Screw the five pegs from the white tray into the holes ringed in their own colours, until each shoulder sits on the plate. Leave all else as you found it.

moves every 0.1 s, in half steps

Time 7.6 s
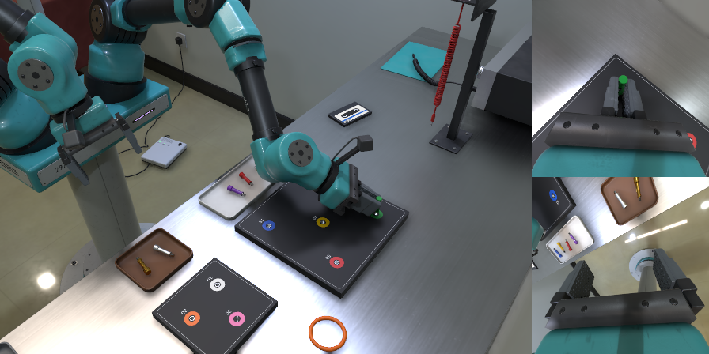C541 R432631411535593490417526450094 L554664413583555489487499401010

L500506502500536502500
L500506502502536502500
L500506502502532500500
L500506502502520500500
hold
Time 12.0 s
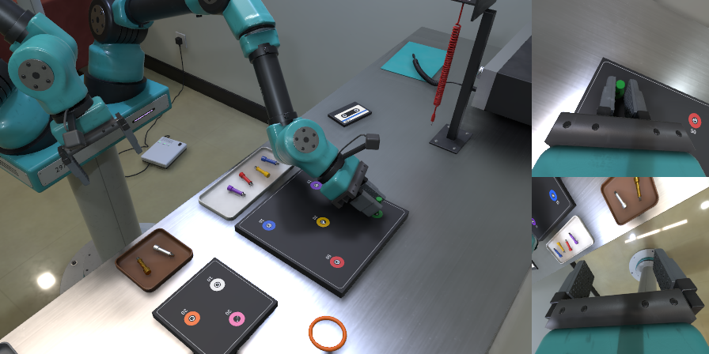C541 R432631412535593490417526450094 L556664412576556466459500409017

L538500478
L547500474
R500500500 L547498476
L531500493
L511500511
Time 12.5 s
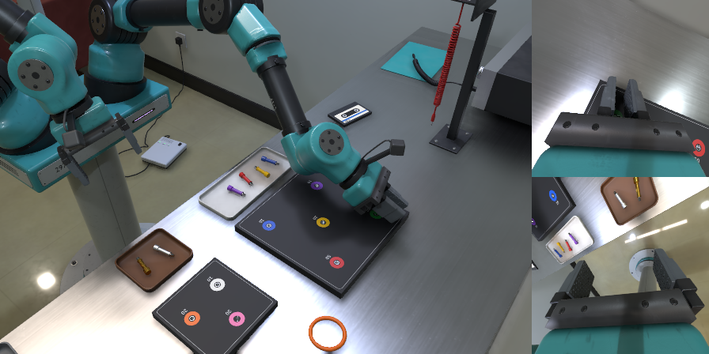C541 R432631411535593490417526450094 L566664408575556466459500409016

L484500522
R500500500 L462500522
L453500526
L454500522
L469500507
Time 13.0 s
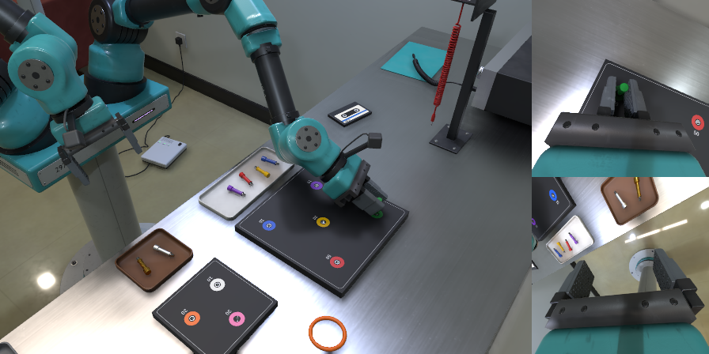C541 R432631411535593490417526450094 L556664413576555466459500409016

L491500487
L516500478
R500500500 L536500477
L547500474
L544500478
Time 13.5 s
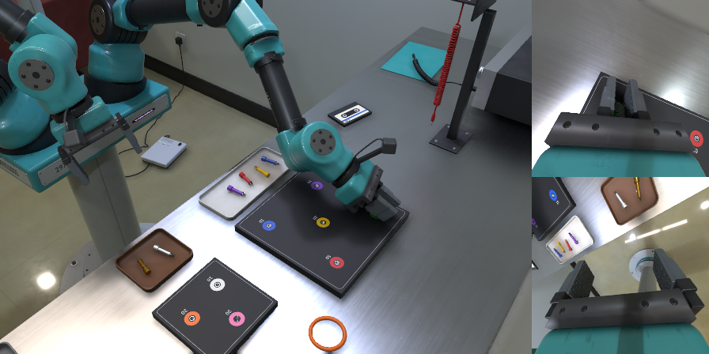C541 R432631411535593490417526450094 L563664408576556466459499409017

L529500495
L509500513
L484498522
R500500500 L464500523
L455500524
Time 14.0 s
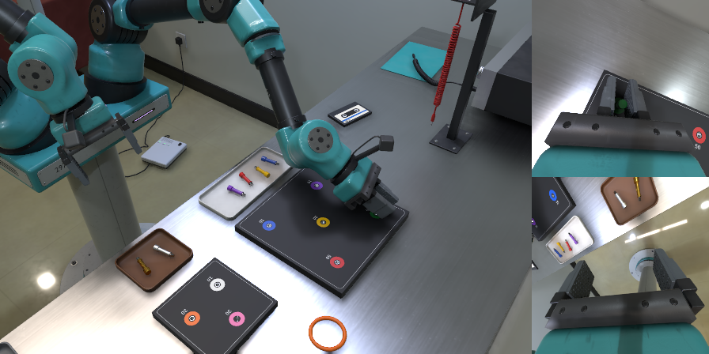C541 R432631411535593490417526450094 L561664410576555466459500409017

L456500522
L471500505
L491500487
L516500478
L534498479
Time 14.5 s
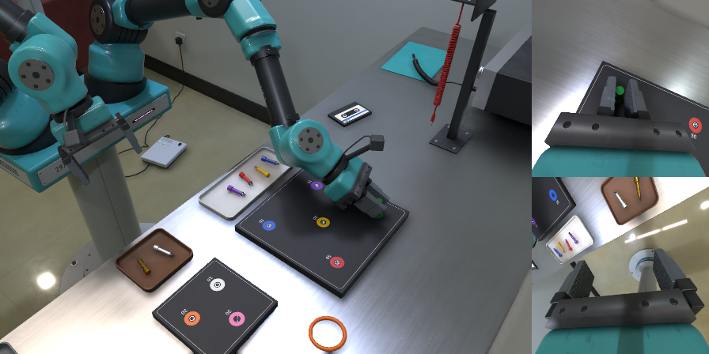C541 R432631412535593490417526450094 L558664410576556466459500409017

L543500476
R500500500 L542500480
L527500495
L509500511
L486500521
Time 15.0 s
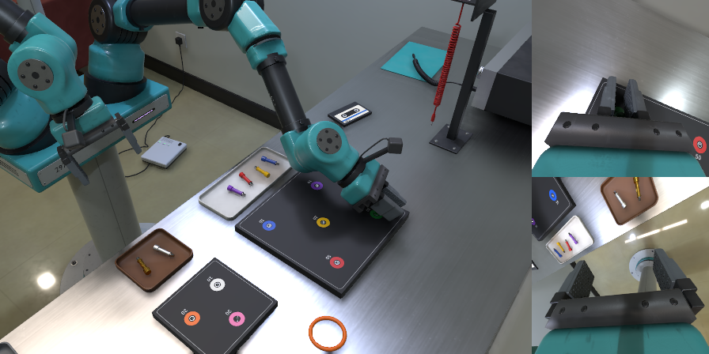C541 R432631411535593490417526450094 L564664409576556466459500409018

L466500521
L457500524
R500500500 L458500522
L473500505
L493500489
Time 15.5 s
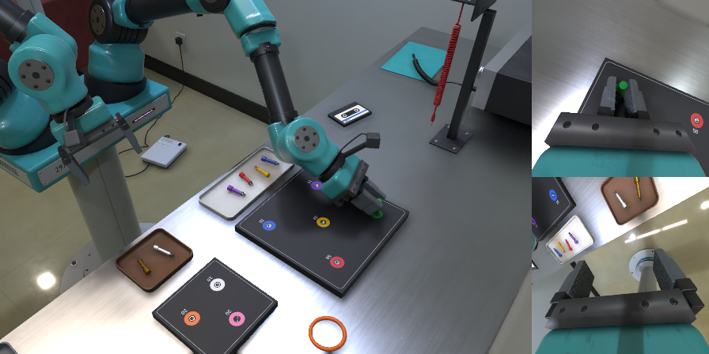C541 R432631411535593490417526450094 L556664412576555466459499409016

L516500479
L532498479
L540500480
R500500500 L540500482
L525500494
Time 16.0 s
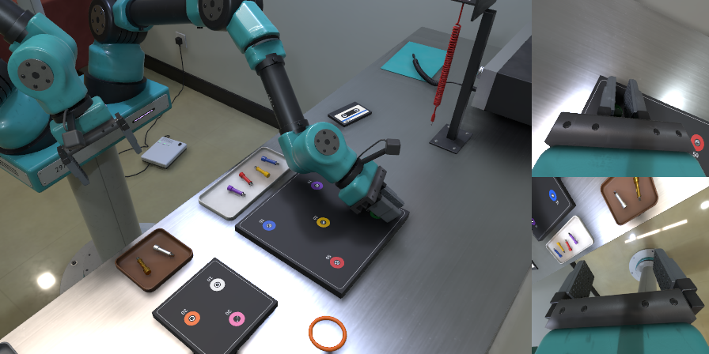C541 R432631411535593490417526450094 L564664408575556466459500409017

L507500511
L484500519
L468500519
L460498520
L460500520
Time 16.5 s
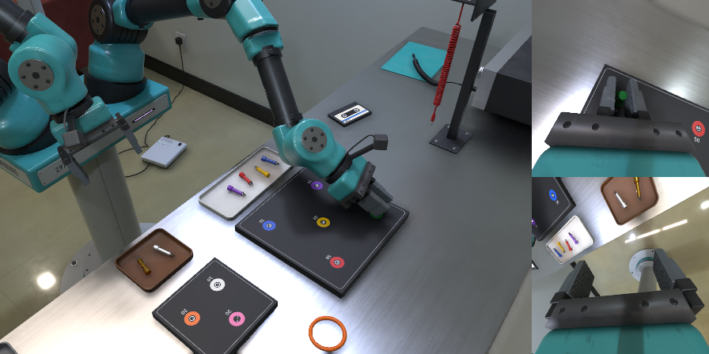C541 R432631412535593490417526450094 L558664412576555466459499409017

L473500511
L488500501
L496500498
hold
hold
hold
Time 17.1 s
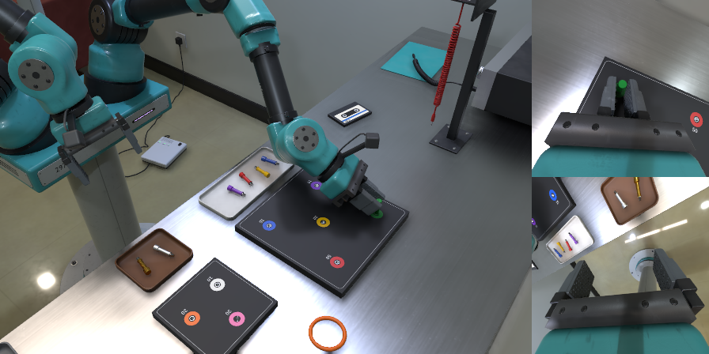C541 R432631412535593490417526450094 L555664413576556466459500409016

L501500494
L505500486
L520500484
L534500481
L538500480
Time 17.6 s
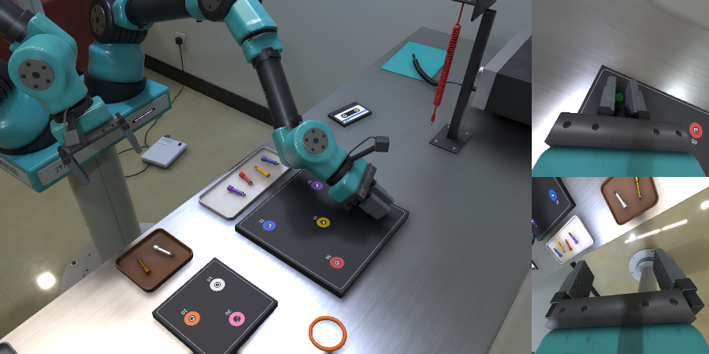C541 R432631412535593490417526450094 L560664409576556466459500409017

L540500480
L527500495
L507502511
L486500519
L468500519
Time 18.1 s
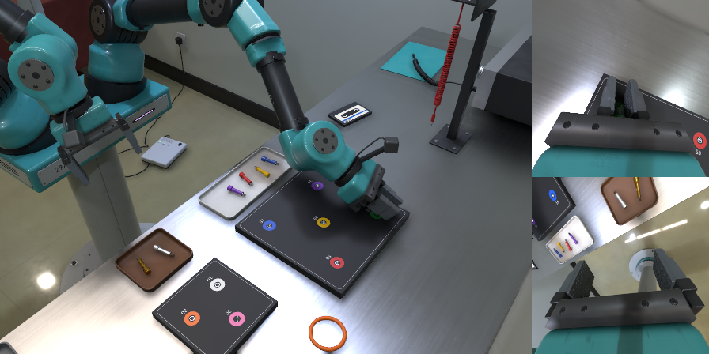C541 R432631411535593490417526450094 L562664410576556466459499409017

L460500522
L460500520
L473500509
L488500501
L498502496
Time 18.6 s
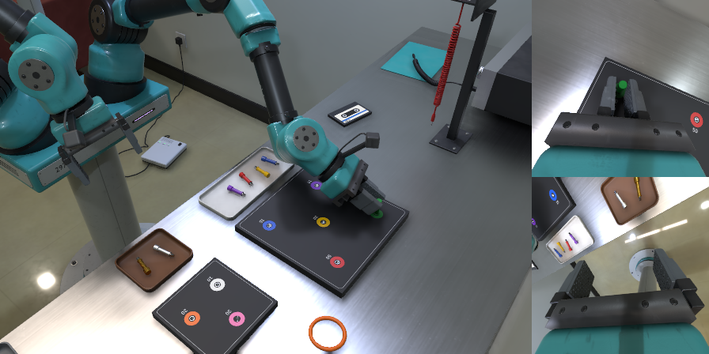C541 R432631412535593490417526450094 L555664413576555466459500409016

hold
hold
hold
L502498498500500500483
L504498496
L504500496
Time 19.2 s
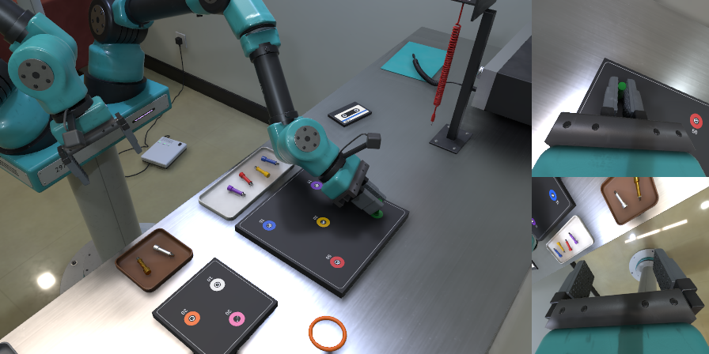C541 R432631412535593490417526450094 L556664412576556466459500409011

L502500498500502500500
L502500498500514500500
L502500496500526500500
L502500496500532500500
L502500498500534498500
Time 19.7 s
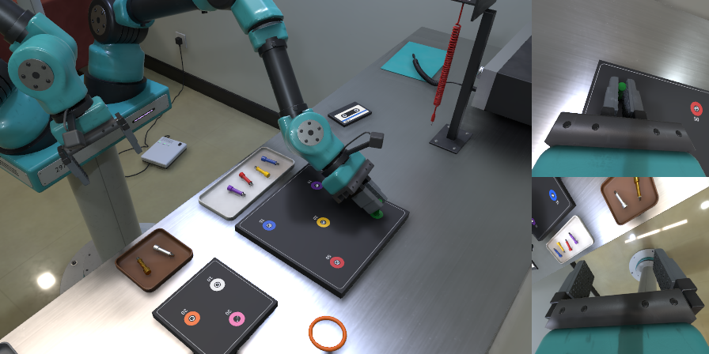C541 R432631412535593490417526450094 L556664412568556452443500418011

L500500498500534498500
L500500498500532500512
L500502500502520500500
hold
hold
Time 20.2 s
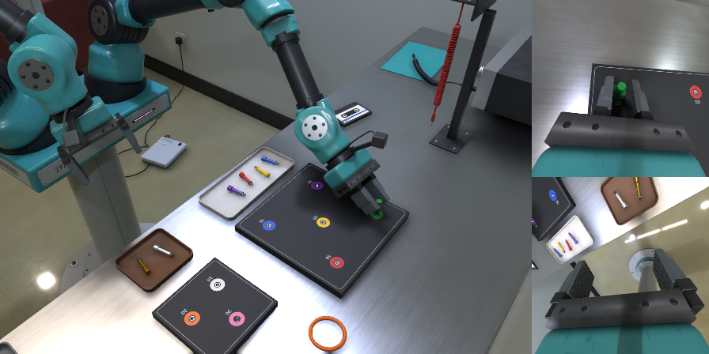C541 R432631412535593490417526450094 L556664412559555441429500430023

hold
hold
R510504505500498504460 L500490504
R523510512501496510460 L497478514
R542520522502494518460 L492470537502500502500
R559530532505492527460 L486466561503498506500
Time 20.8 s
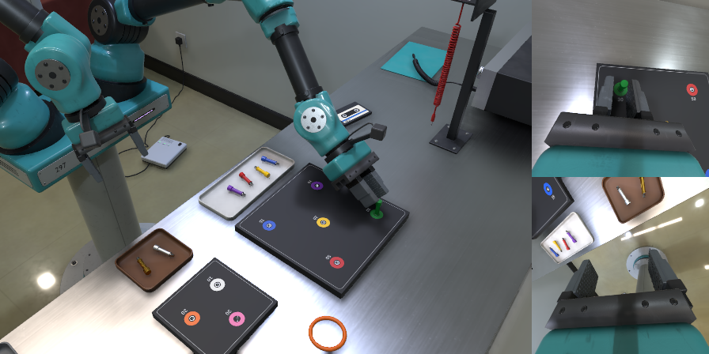C541 R437633414529595491417520448075 L555660415558556441429500430023

R578538544507490535460 L484458585505498509500
R588540549508490539460 L480454597505498507500
R591540551512492537466 L479454606505496507500
R591540551517494536500 L477454606505494507500
R591540551519494532500 L479452608505494507500
